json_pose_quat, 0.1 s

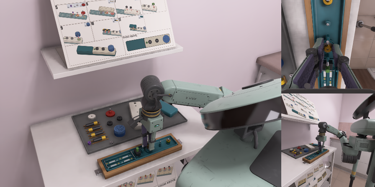R 493 -77 912, 0 0 -100, -94 34 0, 17. Base. Camera 38 475 1611, 56 -62 -55, -73 -68 1
{"arm": {"position": [0.493, -0.077, 0.912], "rotation": [0.000, 0.574, -0.819, 0.001], "gripper": 0.017}, "base": [0.000, 0.000, 0.000]}

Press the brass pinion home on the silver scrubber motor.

{"arm": {"position": [0.493, -0.077, 0.915], "gripper": 0.025}}
